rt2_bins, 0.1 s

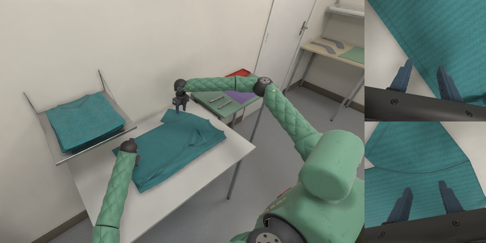R 963 -155 91, -1 0 -100, -6 -100 0, 47. L 829 347 54, 33 -3 -94, -76 -59 -25, 44. Base. Camera 127 569 990, 56 -49 -67, -66 -75 0

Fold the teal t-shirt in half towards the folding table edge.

0 136 128 127 128 122 128 145 139 128 126 132 129 116 154 128 128 128
